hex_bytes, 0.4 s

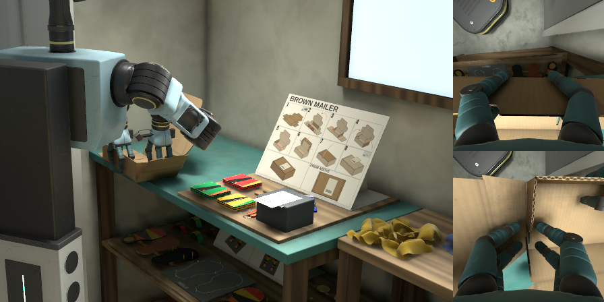R -217 660 2063, -7 99 12, -53 -14 84, 22, tips 19 -19 131, 19 19 131, -19 19 131, -19 -18 131. L -359 694 2157, 2 100 1, -53 0 85, 60, tips 19 38 132, 19 -39 131, -19 -38 131, -19 38 131. Base. Camera 1561, 0 28 96, 100 -2 0

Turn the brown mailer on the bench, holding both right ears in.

800800800800800800F7180085B8018007B98008007CD8008008497FE8067FF7FF80080080076A7F28017FF8008008008007F2800800800800800800800
